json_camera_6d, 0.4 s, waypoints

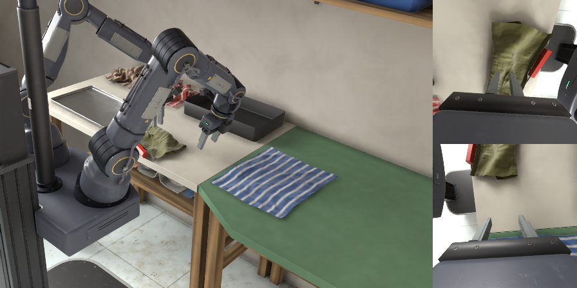R -28 -8 1698, -32 70 64, 63 -34 69, 60. L -209 -78 1845, -7 87 48, -65 33 -69, 21. Base. Camera 919, 7 -87 -49
{"right": {"position": [-0.028, -0.008, 1.698], "rotation": [-0.703, -0.630, 0.330, 0.634, -0.344, 0.693], "gripper": 0.060}, "left": {"position": [-0.209, -0.078, 1.845], "rotation": [0.760, 0.357, -0.543, -0.646, 0.330, -0.688], "gripper": 0.021}, "base": [0.000, 0.000, 0.000]}

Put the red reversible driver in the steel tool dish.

{"right": {"position": [-0.029, -0.008, 1.698], "rotation": [-0.703, -0.630, 0.330, 0.634, -0.344, 0.693], "gripper": 0.060}, "left": {"position": [-0.239, -0.055, 1.811], "rotation": [0.652, 0.407, -0.639, -0.755, 0.276, -0.595], "gripper": 0.030}, "base": [0.000, 0.000, 0.000]}
